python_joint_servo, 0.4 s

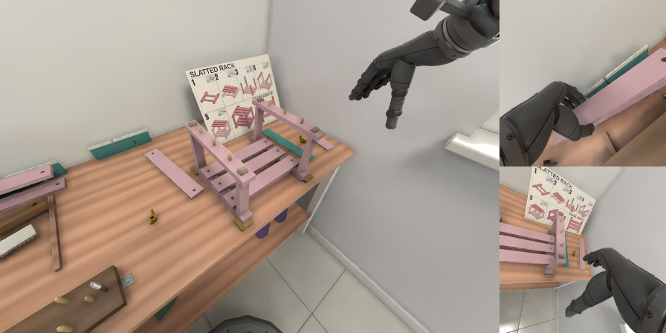R joints 128 68 -78 109 -92 94 -140, 466 -326 1089, 0 0 -100, 100 0 0, 96, tips 15 -12 123, 21 106 124, 4 106 125, -13 107 122, -28 104 102. L joints 80 79 -64 66 74 -57 16, 534 669 860, 3 2 -100, -89 -45 -4, 44, tips 16 -17 124, 20 -76 126, 4 -76 125, -12 -75 122, -28 -72 109. Torso joints 179. Base. Camera 163 -14 1262, 69 -14 -71, -17 -99 3
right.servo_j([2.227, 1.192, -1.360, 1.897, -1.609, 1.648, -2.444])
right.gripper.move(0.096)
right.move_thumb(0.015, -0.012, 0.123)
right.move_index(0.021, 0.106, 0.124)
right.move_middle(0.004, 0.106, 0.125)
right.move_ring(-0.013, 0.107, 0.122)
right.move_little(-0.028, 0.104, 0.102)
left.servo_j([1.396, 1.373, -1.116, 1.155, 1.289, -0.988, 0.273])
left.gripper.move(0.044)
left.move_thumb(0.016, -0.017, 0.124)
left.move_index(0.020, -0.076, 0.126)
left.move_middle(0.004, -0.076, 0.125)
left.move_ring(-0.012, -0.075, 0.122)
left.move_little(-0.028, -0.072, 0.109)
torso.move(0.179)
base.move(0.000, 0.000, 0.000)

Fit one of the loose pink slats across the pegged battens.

right.servo_j([2.228, 1.191, -1.359, 1.896, -1.609, 1.649, -2.444])
left.servo_j([1.537, 1.335, -1.190, 1.403, 1.162, -1.152, 0.557])
left.gripper.move(0.030)
left.move_thumb(0.016, -0.041, 0.119)
left.move_index(0.020, -0.062, 0.123)
left.move_middle(0.004, -0.068, 0.123)
left.move_ring(-0.012, -0.072, 0.121)
left.move_little(-0.027, -0.072, 0.109)
